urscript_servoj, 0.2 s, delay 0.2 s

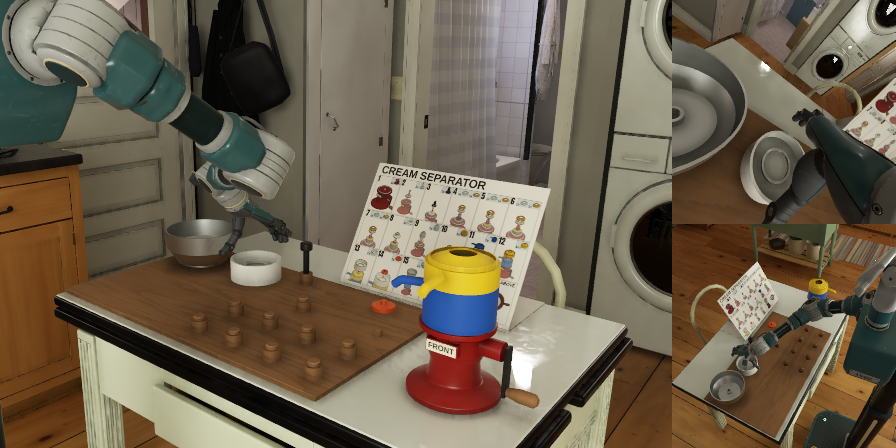R joints 53 16 -83 74 20 -67 79, 605 19 843, -1 0 -100, 99 -14 -1, 96, tips 15 -37 106, 21 129 107, 3 130 108, -12 130 104, -31 125 83. Torso joints 815. Camera -517 -962 1329, 80 53 -27, 56 -83 2
servoj([0.9334, 0.2760, -1.4439, 1.2960, 0.3493, -1.1762, 1.3867])
rq_move(0)
set_thumb([0.015, -0.037, 0.106])
set_index([0.021, 0.129, 0.107])
set_middle([0.003, 0.130, 0.108])
set_ring([-0.012, 0.130, 0.104])
set_little([-0.031, 0.125, 0.083])
set_torso([0.815])

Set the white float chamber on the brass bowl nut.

servoj([0.9056, 0.2551, -1.4494, 1.2414, 0.3220, -1.1337, 1.3947])
set_thumb([0.014, -0.037, 0.106])
set_middle([0.004, 0.130, 0.108])
